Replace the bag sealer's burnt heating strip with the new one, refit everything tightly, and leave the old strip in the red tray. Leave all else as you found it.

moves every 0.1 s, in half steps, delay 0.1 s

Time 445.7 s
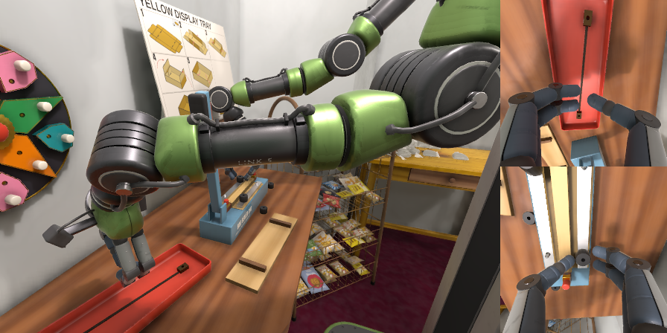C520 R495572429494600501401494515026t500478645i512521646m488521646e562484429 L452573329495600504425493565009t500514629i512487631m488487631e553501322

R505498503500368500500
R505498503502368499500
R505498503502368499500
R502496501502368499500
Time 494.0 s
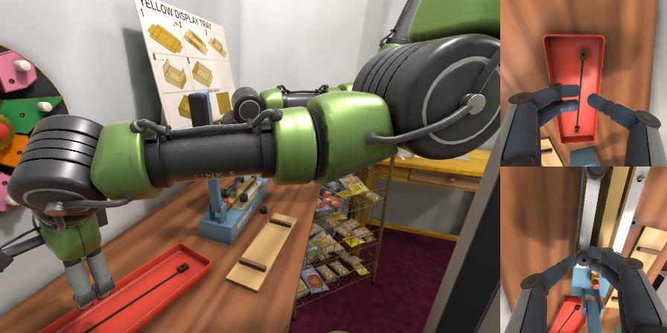C520 R485571403505600499599495485014t500482645i512514646m488514646e585503414 L443573318495600504424493565009t500514629i512487631m488487631e544501312

R505500503500610500500t500510497i500494498
R505498503500626500500t500509497i500495498
R505498503502632501500t500510496i500495498
R505498503502634501500
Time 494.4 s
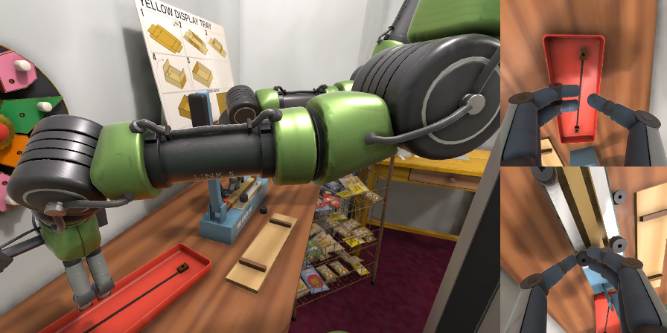C520 R486571403504600496574494433014t500482645i512513646m488514646e580501411 L443573318495600504424493565009t500514629i512487631m488487631e544501312

R504498501502634501500
R506498500502634499500t500509497m500492497
R506498500500634500500
R506498500500634500500
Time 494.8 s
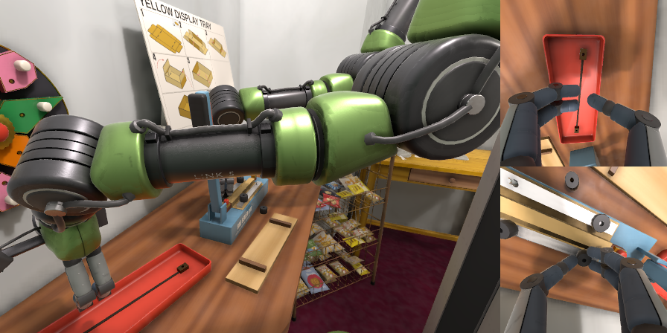C520 R486571403500600495505495400014t500483645i512513646m488514646e569495408 L443573318495600504425493565009t500514629i512487631m488487631e544501312

R504498499499634498500
R504496499499634498500
R504496499499634498500
R504496499500632500500
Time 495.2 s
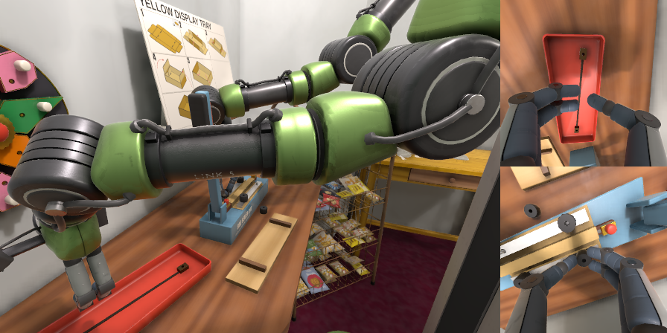C520 R486572403496600496432494427014t500483645i512513646m488514646e557487407 L443573319495600504425493565009t500514629i512487631m488487631e544501312

R504496499500632500500
R502496499500634500500
R502496499499634498500
R502496499498634499500
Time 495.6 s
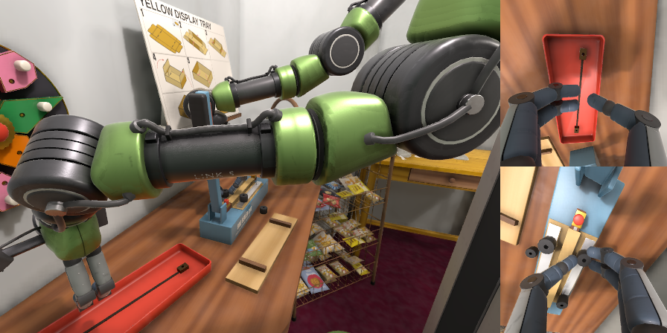C520 R486571402494600501400494496014t500483645i512513646m488514646e553484411 L443573318495600504425493565009t500514629i512487631m488487631e544501312

R502496499498634499500
R500498500498634501500
R500498500498634501500
R501496502498634501500
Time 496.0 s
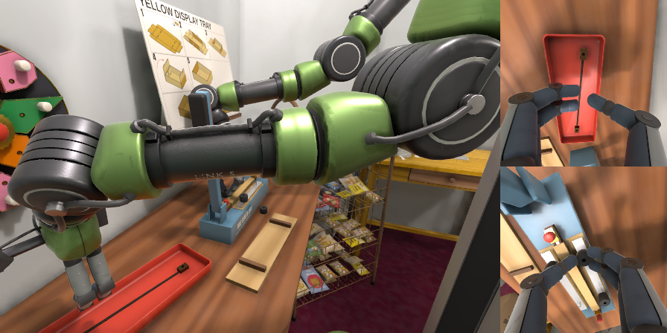C520 R486571402496600504427494569014t500483645i512513646m488514646e558488416 L443573318495600504424493565009t500514629i512487631m488487631e544501312

R501496502498634501500
R501496502498632501500
R501498502500632500500
R501498504501634502500
